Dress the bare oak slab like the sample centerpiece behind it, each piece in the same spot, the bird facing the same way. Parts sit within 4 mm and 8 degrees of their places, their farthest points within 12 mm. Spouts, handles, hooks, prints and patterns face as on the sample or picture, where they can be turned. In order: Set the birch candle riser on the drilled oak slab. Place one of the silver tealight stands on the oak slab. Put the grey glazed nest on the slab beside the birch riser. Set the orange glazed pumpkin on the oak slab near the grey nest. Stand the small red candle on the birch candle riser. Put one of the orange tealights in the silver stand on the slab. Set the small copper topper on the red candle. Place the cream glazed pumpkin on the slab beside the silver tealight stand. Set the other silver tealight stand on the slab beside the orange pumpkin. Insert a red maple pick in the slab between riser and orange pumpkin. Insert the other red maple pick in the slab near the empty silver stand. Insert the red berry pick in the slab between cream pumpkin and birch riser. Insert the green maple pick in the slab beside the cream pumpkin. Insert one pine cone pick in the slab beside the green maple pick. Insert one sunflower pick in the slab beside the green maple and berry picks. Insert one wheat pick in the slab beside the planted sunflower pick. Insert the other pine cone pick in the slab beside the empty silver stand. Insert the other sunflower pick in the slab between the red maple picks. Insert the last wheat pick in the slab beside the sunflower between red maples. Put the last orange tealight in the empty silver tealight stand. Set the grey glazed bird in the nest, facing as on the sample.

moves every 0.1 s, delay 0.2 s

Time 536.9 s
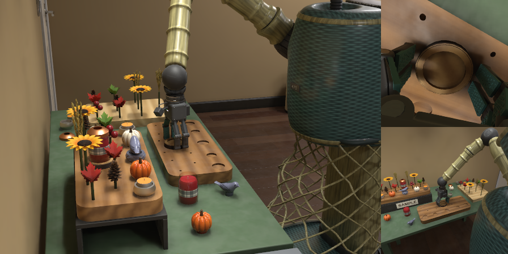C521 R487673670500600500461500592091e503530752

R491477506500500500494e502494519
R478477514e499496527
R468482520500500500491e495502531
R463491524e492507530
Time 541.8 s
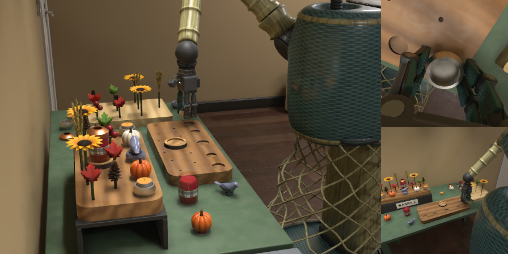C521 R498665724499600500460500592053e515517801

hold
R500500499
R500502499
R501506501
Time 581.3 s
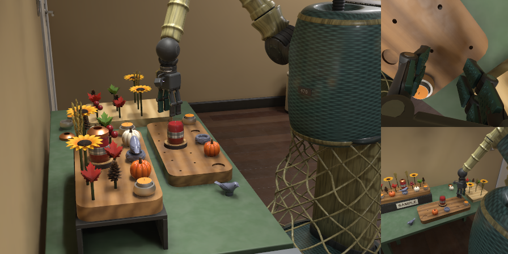C521 R475659715501600500431500573055e511510781

R447501489e477522496
R447500491e478522496
R447499491500500501505e478522495
R447500492
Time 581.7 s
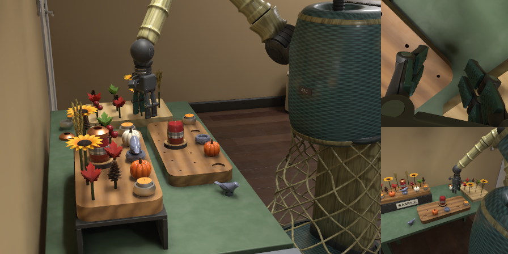C521 R452659710501600500431500573060e500520780

R446501493
R446501494
R447500494500500501507e480526490
R447501495
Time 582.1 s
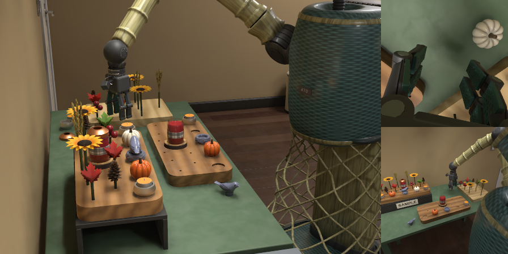C521 R428659706501600500431500573065e491530775

R446503497
R446506499
R448509502
R453515510
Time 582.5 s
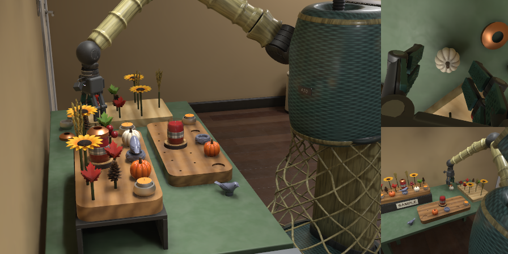C521 R404660704501600500431500573072e482543769

R459521516
R472523515e487529500
R485520509
R495511504
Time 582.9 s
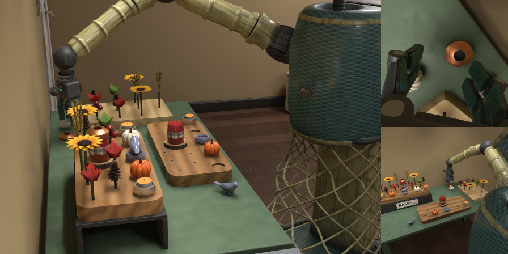C521 R384668709501600500432500573072e475558766

R500503500
hold
hold
R500509500
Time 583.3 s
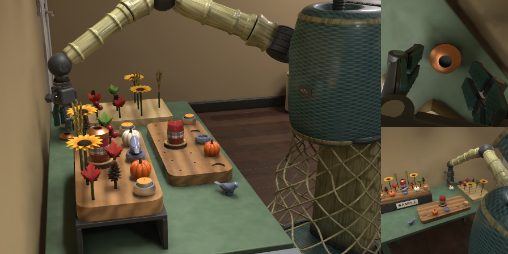C521 R382672711500600500431500573072e474560766

R500518500
R500521500
R500518500
R501511499
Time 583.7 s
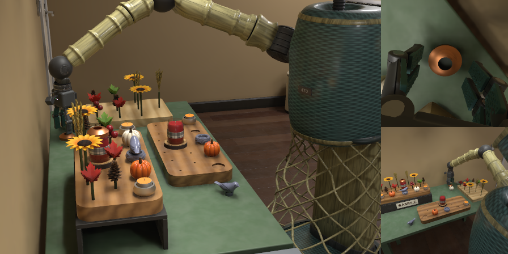C521 R381677711500600500431500573072e472564765

R501505499
R501502500
hold
R501499500500500500481
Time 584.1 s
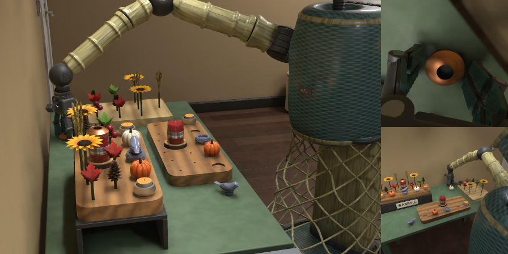C521 R381682711500600500431500573072e472565764

hold
hold
hold
hold
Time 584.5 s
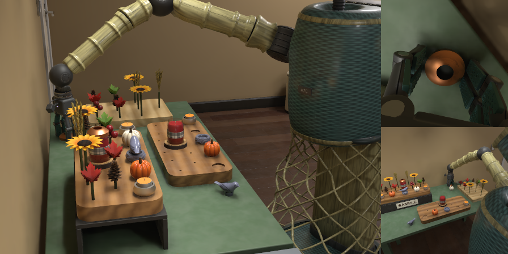C521 R382682711500600500431500573057e472565764

R500499499500500500495
hold
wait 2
R501487500
R502473499
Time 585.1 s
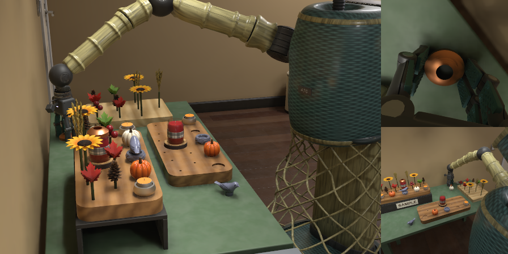C521 R381682711500600500431500573057e472565764

R508462497
R516460494e512473510
R530468488
R542477483
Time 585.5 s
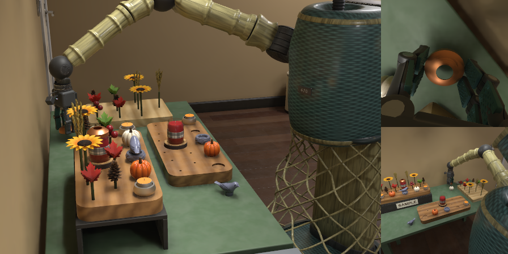C521 R384670710500600500432500573057e476556767

R548481480
R550482480
R550483480e518470503
R549484480
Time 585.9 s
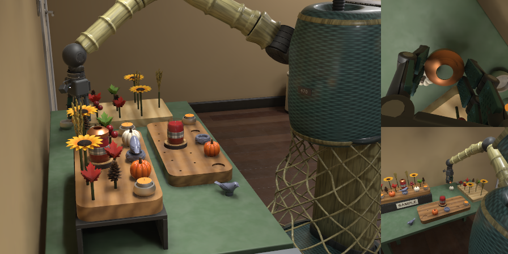C521 R402660703499600500431499573057e484540768

R550485480
R551486479
R551486479e519476496
R550487480
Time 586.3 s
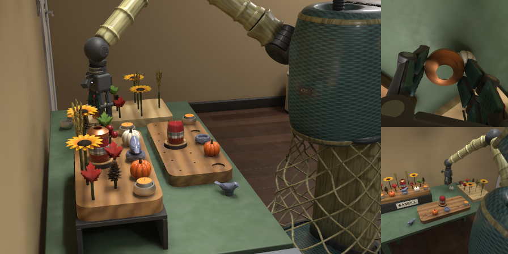C521 R424653695499600500431499573057e493527767

R550489480
R550489479
R551490479e519480490
R551491479e518481490
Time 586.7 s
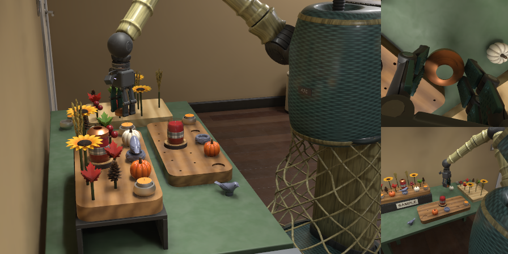C521 R446648686500600500431499573057e502517763

R550492479e519482487
R551492479
R551492479
R548493480
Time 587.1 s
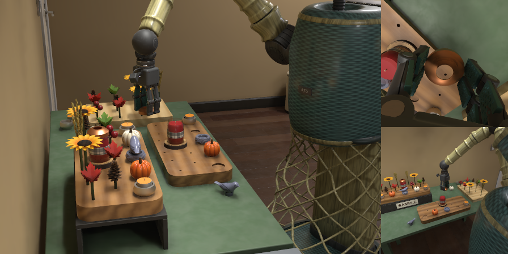C521 R468644677499600501431499573057e511508757

R535500485
R521507491e503499491
R510507496499500499500e497502497
R502503499e498501500
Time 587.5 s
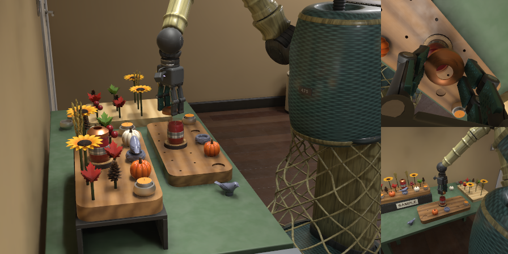C521 R486643670499600501431499573057e518503750

Re499501501
R501500499
hold
R501505500
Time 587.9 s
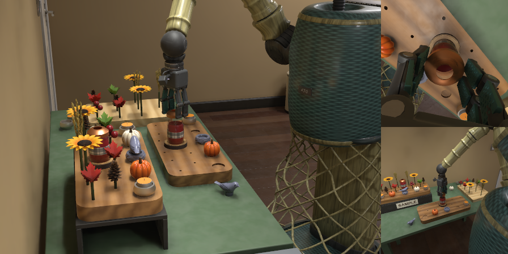C521 R487644670500600500431500573057e517504750

R501510501
R501511500
R501509500
R501508500
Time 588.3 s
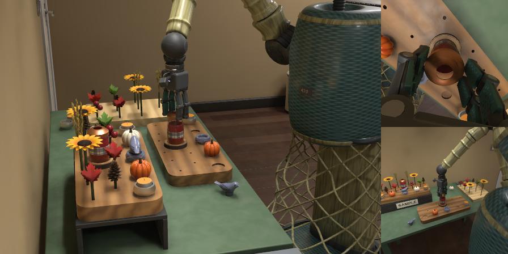C521 R488647670500600500431500573057e516505748

R501507500
R500504499
hold
hold
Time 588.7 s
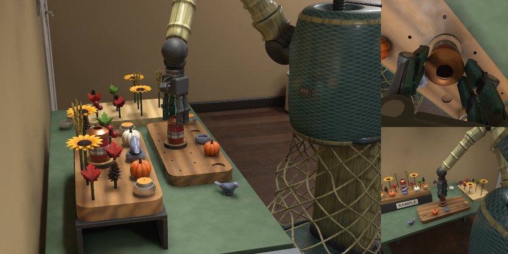C521 R488651670500600500431500573057e516505746

R500500500500500500514
hold
hold
R501500500
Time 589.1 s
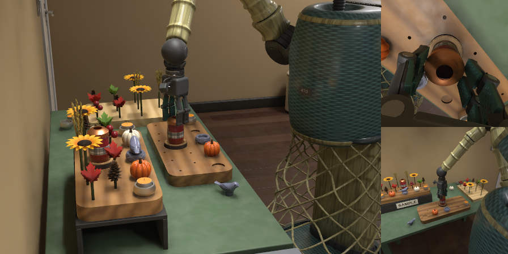C521 R488651670500600500431500573069e516505746

R501498500
R499488500
R495478502e504495517
R482478510e497499525
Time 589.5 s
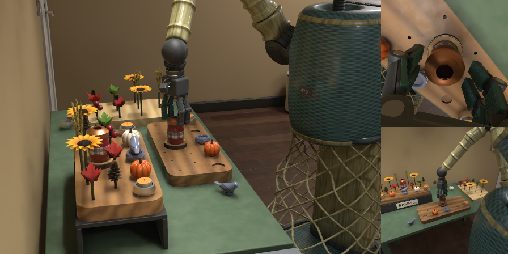C521 R488650670500600500431500573071e516505747

R466483518e491504528
R456488522e488508528
R456490522e487510526
R456491522e487511524
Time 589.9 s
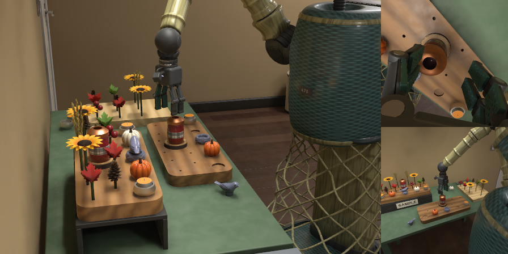C521 R477641675500600500431500573071e513506759

R455494523e487512520
R455500523e485514517
R456505522e484516514
R456510522e483518511
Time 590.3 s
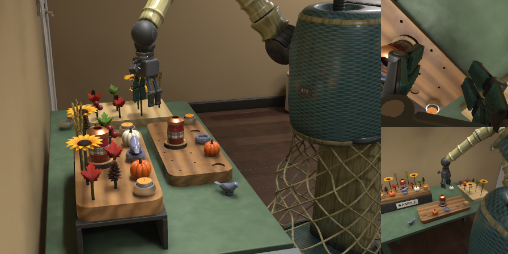C521 R457638685501600500431501573071e507512769

R457514522e482520509
R458518521e481521507
R460522521e480522505
R461524520e480523503
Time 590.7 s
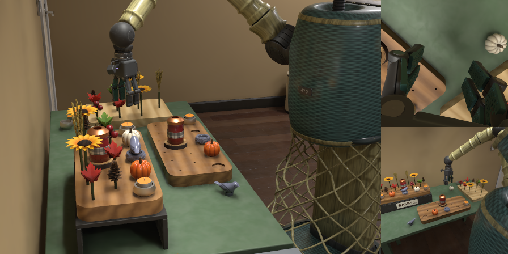C521 R438643695501600500431501573071e498521774

R462525519e481525503
R463525519e481526502
R465525518e482525501
R475522512e486520499
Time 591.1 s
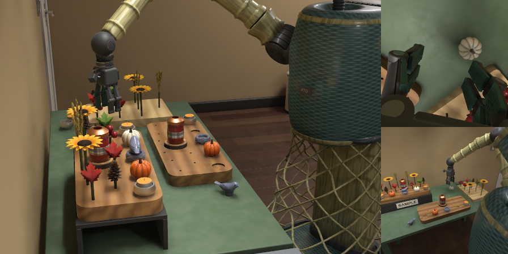C521 R420654704501600500431501573071e489532775

R487519506e491514498
R496510501e496506498
R500502499e499501499
hold
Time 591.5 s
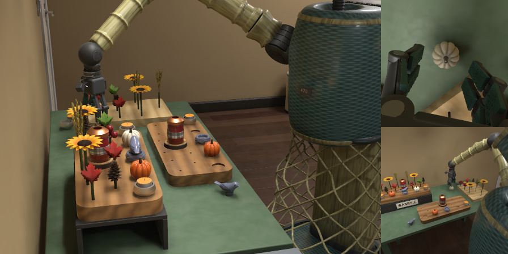C521 R410663709501600500432501573071e485539775

hold
R501509499
R501518499
R500524499
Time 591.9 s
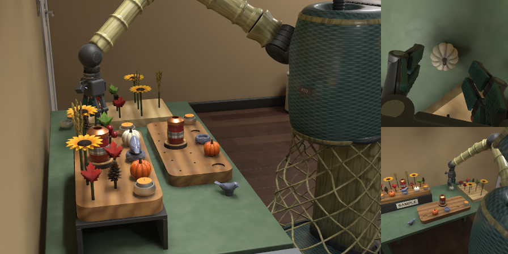C521 R410664708500600500431500573071e484540774

R500526499
R501523499
R501518500
R501511500e496507499
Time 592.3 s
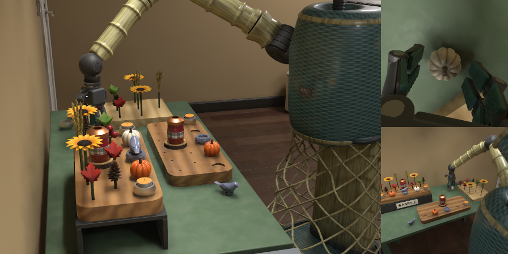C521 R410675708500600500431500573071e481545771

R501506500e498505501
R500502500e499502501
hold
R501499499500499501475
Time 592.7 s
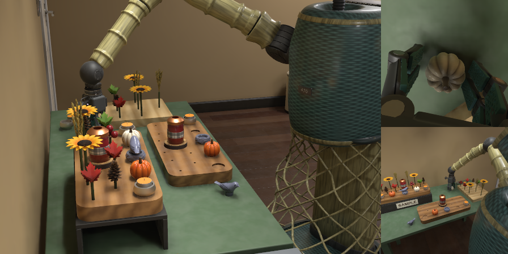C521 R410679708500600500431500573071e480547771

hold
R500499500500500500500
hold
hold
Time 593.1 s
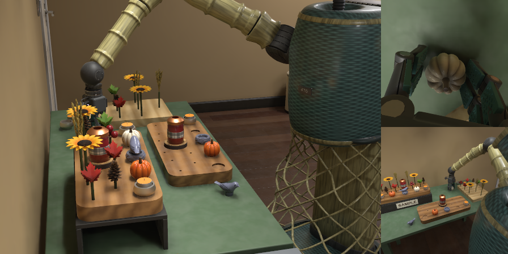C521 R410679708500600500431500572052e480547771

R501499500500500500493
R501499500500500500504
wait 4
R502487499
R507474499500499500500
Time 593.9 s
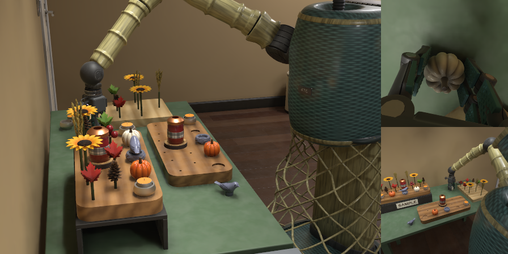C521 R410679708500600500431500572052e480547771

R520466498501496500500
R534466497501493500500e519472515
R544474496500491500500
R550485497500491499500
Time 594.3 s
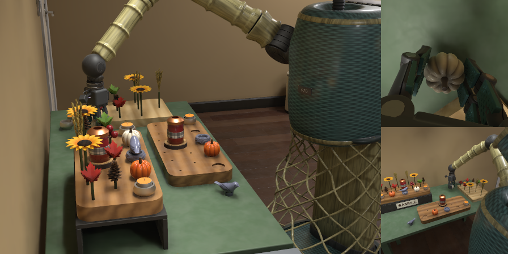C521 R416668708499600500428499570052e486537775

R553492496500492499500
R554495495500492499500
R555497496500492499500e516482504
R555499496500492499500e515484503
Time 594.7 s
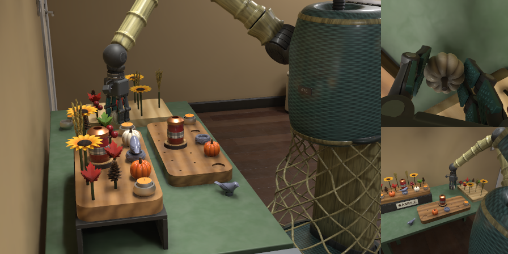C521 R438662706499600500420499560052e495526779

R554500496500492499500e515484500
R554499495500492499500e515484497
R554499495500492499500e515484495
R554499496500492499500e514484493
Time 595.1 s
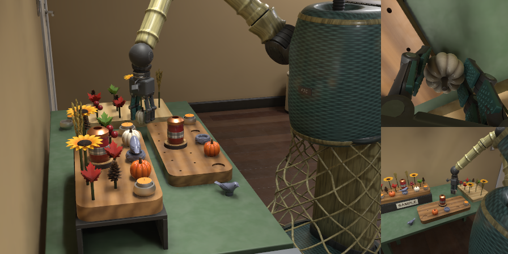C521 R462662705499600500413499549052e502518779

R554500496500492499500e514484491
R554500496500492499500e515485488
R553500496500492500500e516486486
R550501496500492500500
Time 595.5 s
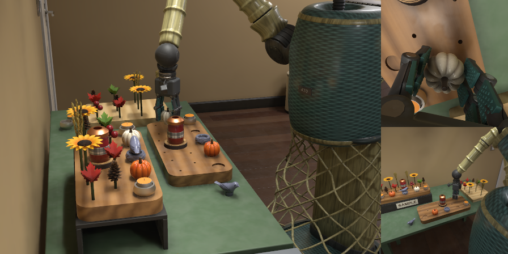C521 R485662703499600500408500538052e510510774

R537505497500494499500
R522509498
R509508499500499499500
hold
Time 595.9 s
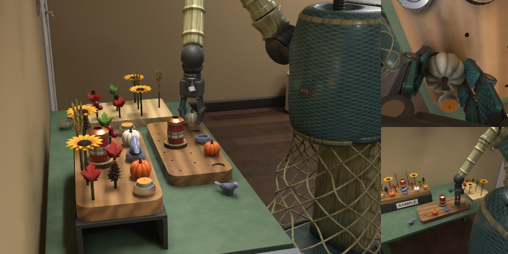C521 R504664702499600500404499529052e514505765

hold
hold
hold
hold
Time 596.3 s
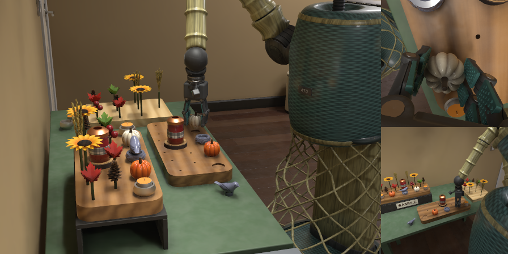C521 R505665702500600500404500528052e514506765

R500500500
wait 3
R500506502
R500511504
R500511502
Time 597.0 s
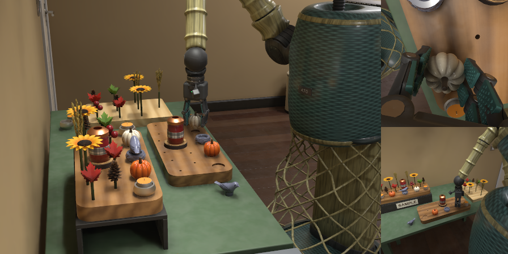C521 R505666702500600500404500528052e513506763

R500508500
R500507500
R500507500
R500504500
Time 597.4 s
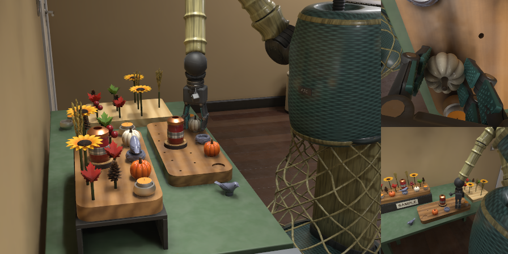C521 R505670703500600500404500528052e512507758

hold
hold
R500502500500500500516
hold
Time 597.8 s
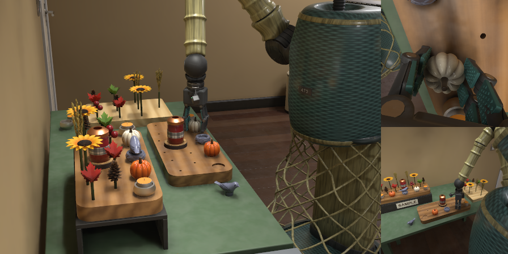C521 R505671703500600500404500528052e512507758

hold
hold
R501492500e500499513
R500480500
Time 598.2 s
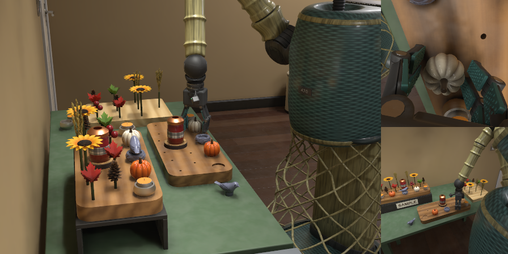C521 R505672703500600500404500528068e512507757

R494468499500501500500
R485461497500502500503
R471467493500503500500e501503538
R457481490500504500500e489512522
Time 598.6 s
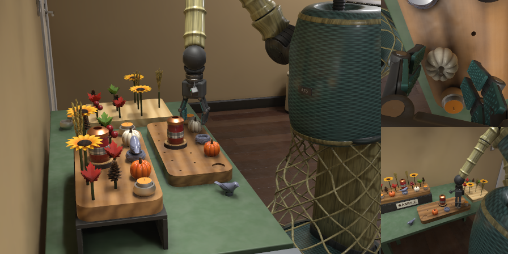C521 R502659703499600500405499530068e515505772

R447492489500505499500e483516508
R445495489500506500500e481517501
R446495492501506501500e482516500
R446495495500506501500
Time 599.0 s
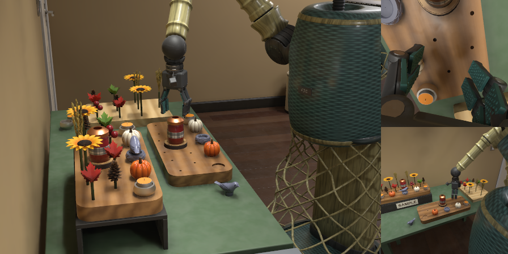C521 R481653698500600500407500537071e509511779

R444497498500506501500
R444498501500506501500
R445499505500506501500e483518502
R446499508500506501500
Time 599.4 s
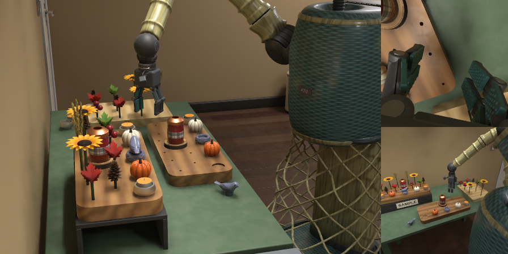C521 R456651697500600500411500545071e501518779

R446499511500506501500
R446500513500506501500
R447502516500506501500e485520502
R448504519500506501500e484522503
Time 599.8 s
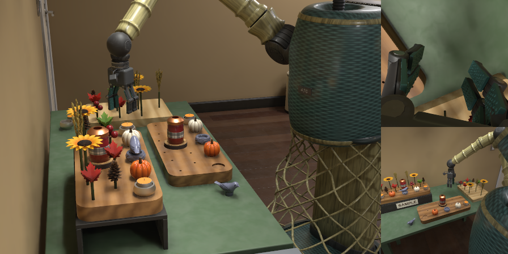C521 R432651701501600500415501553071e494527779

R450506521500506501500e484522501
R451508523501506501500e485522500
R453510525501506501500
R455513528500506501500
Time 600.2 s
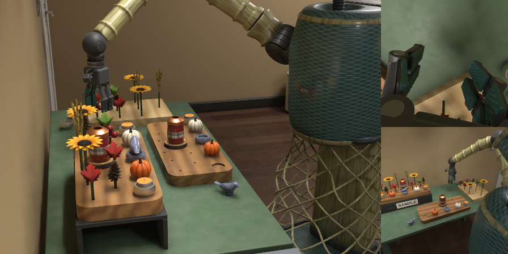C521 R410654711501600500420501561071e487537780

R457515531500506501500
R460517533500505501500e486527505
R461518533500505501500e487528505
R462519534500506501500e487529502
